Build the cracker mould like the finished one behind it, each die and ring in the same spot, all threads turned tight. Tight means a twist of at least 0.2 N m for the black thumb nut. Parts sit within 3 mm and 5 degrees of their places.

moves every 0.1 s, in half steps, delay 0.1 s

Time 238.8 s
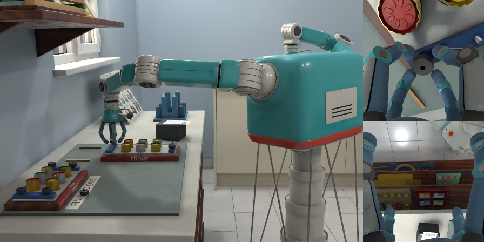C512 R618550708500600500424500435126t500427623i572500623m500572623r428500623e682514738 L431599644499600500534500406033t500524624i524500623m500477623r476500623e474527589

Lt500498500i499500500m500501500
L500496498500504500500t500494500i495500500m500505500r504500501
L500496498500508500500
L502498498500516500500t500495500i495500500m500505500r504500500
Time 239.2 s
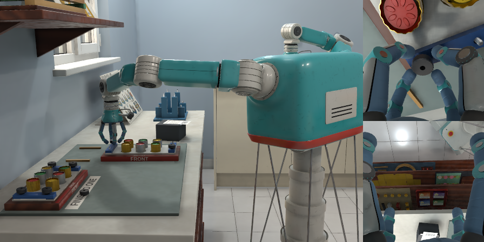C512 R618550708500600500424500435126t500427623i572500623m500572623r428500623e682514738 L430598644499600500532500405028t500520624i521500623m500479623r477500623e474527589

L502498498500528500500i496500500m500501500r506500500
L500498498500564500500t500493497i491500496m500509496r509500496
L500498498500598500500t500489494i485500492m500517491r515500492
L502498498500616500500t500489494i484500492m500518491r514500492
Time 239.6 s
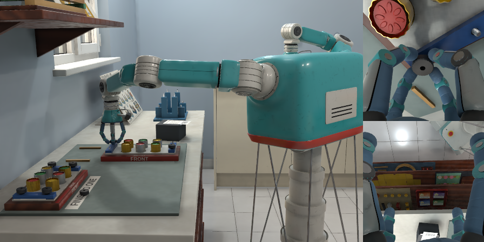C512 R618550708500600499424500435126t500427623i572500623m500572623r428500623e682514738 L430599644500600500487499401022t500516623i518500623m500481623r482500623e474528589

L502496498500620500500t500492496i488500494m500515493r511500495
L502496498500620502500t500492496i488500494r512500494
L502496498500618502500t500490494i485500492m500518491r515500492
L502496498500620500500t500488494i483500491m500520490r517500491
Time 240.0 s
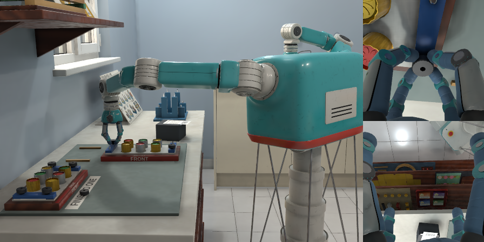C512 R618550708500600499424500435126t500427623i572500623m500572623r428500623e682514738 L430599644499600500421499438021t500516623i517500622m500481623r482500622e474529588

L502496498500620500500t500486492i480500489m500522488r520500489
L502496496500620500500t500485492i479500488m500523487r521500488e500498498
L502496496500620500500t500484491m500523486
L502496496498620502500
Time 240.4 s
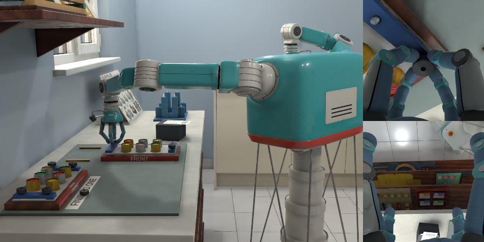C512 R618550708500600499424500435126t500427623i572500623m500572623r428500623e682514738 L430599644500600500402500522020t500516622i516500622m500482622r482500622e474529588

L502496496498620502500
L502496496500620500500
L503496494500620500500
L503496494500620502500i479500487m500523487
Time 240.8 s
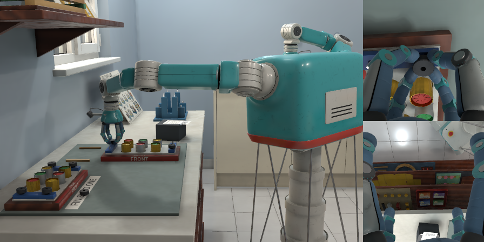C512 R618550708500600499424500435126t500427623i572500623m500572623r428500623e682514738 L430599644499600500465500594020t500516622i517500622m500482622r483500622e474531588

L503496494498620502500
L501496494498618500500
L501496494498620500500
L501496494500620500500
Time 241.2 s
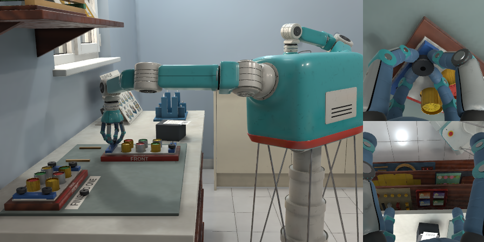C512 R618550709500600499424500435126t500427623i572500623m500572623r428500623e682514738 L431599644500600500541500591020t500516622i517500622m500482622r483500622e474532587

L501496494500620500500
L501496494500618502500
L499496494500618502500
L499496496498620502500e499498504
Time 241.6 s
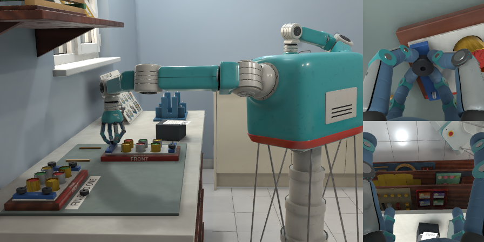C512 R618550708500600499424500435126t500427623i572500623m500572623r428500623e682514738 L431599644499600500596501526020t500516622i517500622m500482622r483500622e473533587

L499496496498620502500
L499496496500618500500
L499496496500612500500
L501496496500570502500
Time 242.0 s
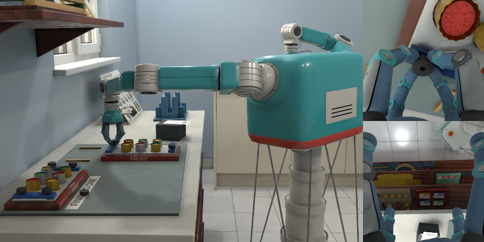C512 R618550708500600499424500435126t500427623i572500623m500572623r428500623e682514738 L431599644500600500582500443020t500516622i517500622m500482622r483500622e473533587

L500496498500526502500
L500496498500504500500i478500487m500524486
hold
Lt500488494i483500491m500519490r516500492
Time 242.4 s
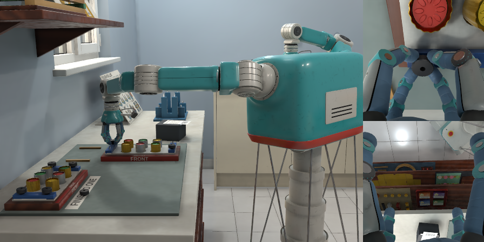C512 R618550708500600499424500435126t500427623i572500623m500572623r428500623e682514738 L431599644499600500568500426020t500516622i517500622m500482622r483500622e473533587

L500494498500496500500t500496498i494500497m500507497r506500497
L500496498500490500500t500501500i501500500m500499500r499500500
L500496498500474500500t500502500i502500500m500498500r498500500
L500496498500452500500t500503500i503500500m500497500r497500500
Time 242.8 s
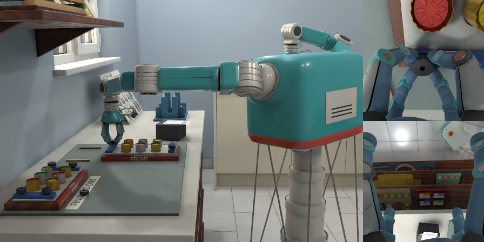C512 R618550708500600500424500435126t500427623i572500623m500572623r428500623e682514738 L431599644499600500574500433024t500518623i519500623m500480623r481500622e473533587

L500496498500422500500t500503500i503500500m500497500r497500500
L500496500500398500500r498500500
L500494500502386500500m500499500
L502496500502382500500t500502500r499500500
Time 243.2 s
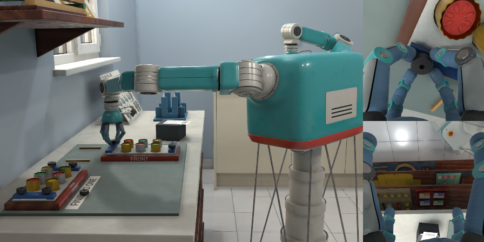C512 R618550708500600500424500435126t500427623i572500623m500572623r428500623e682514738 L430599644499600500599501485030t500520623i522500623m500477623r479500622e473532587

L502496498500382500500t500502500i501500500m500499500r498500500e499492504
L500496498500382498500t500502500r498500501
L500496500502382500500t500502500i501500500r498500501
L502496500500384500500i501500500
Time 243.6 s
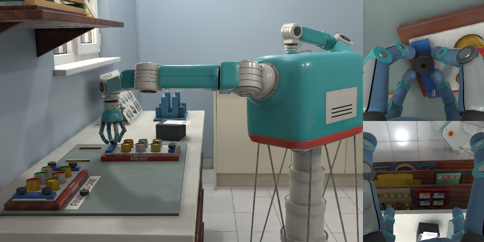C512 R618550708500600500424500435126t500427623i572500623m500572623r428500623e682514738 L430598644499600500567501574033t500523623i523500623m500477623r477500623e474531587

L500494500500384500500
L500496500502382500500
L502498498502382500500
L502498498500382500500
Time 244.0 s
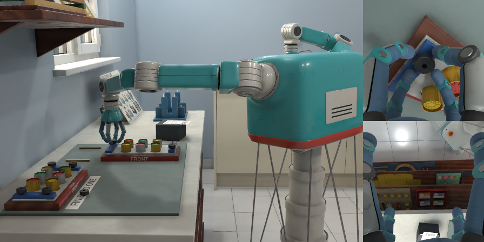C512 R618550708500600499424500435126t500427623i572500623m500572623r428500623e682514738 L430598644499600500497500600034t500524623i523500623m500476623r477500623e474531587

L500496498500384500500
L500496498500384500500e502488502
L500498498502382498500
L502496500502382498500
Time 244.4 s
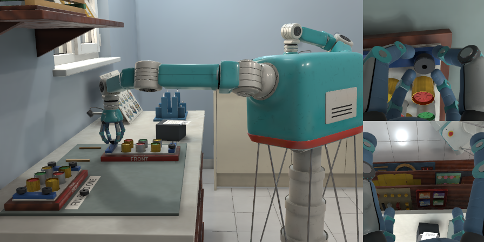C512 R618550708500600500424500435126t500427623i572500623m500572623r428500623e682514738 L430598644499600500422500563034t500524623i523500623m500476623r477500623e474529588

L502498498500382500500
L500498500500382500500
L500496498500382500500
L502496498500382500500
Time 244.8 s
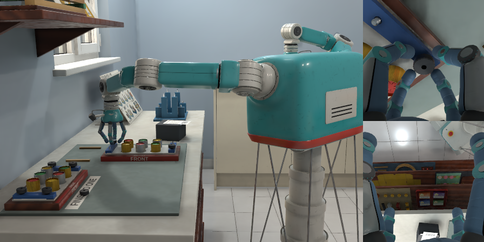C512 R618550708500600500424500435126t500427623i572500623m500572623r428500623e682514738 L430598644499600500402499481034t500524623i523500623m500476623r477500623e474528588

L502498498500384500500
L500498500502384498500
L500496500502382498500
L502496498500382500500
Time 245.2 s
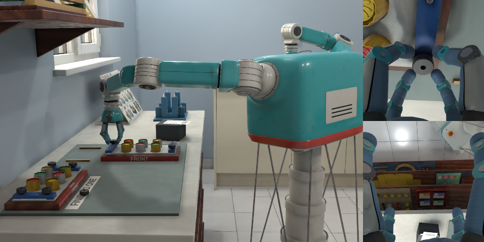C512 R618550708500600500424500435126t500427623i572500623m500572623r428500623e682514738 L430598644500600500451500413034t500524623i523500623m500476623r477500623e474528588

L502496498500382500500
L500496500500390500500
L500498498500430500500
hold
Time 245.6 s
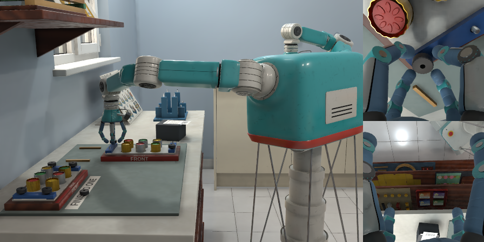C512 R618550708500600500424500435126t500427623i572500623m500572623r428500623e682514738 L430598644499600499532500405034t500524623i523500623m500476623r477500623e474527589

hold
L500496500
hold
hold
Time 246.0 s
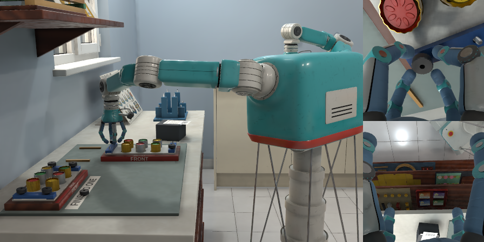C512 R618550708500600500424500435126t500427623i572500623m500572623r428500623e682514738 L430598644499600499533500406034t500524623i523500623m500476623r477500623e474527589

L502498498500502500500t500497500i497500500m500504500r504500500
L502498498500508500500t500496500i496500500m500505500r505500500
L500496498500516500500r505500500
L500496498500528500500t500496500i496500500m500505500r505500500
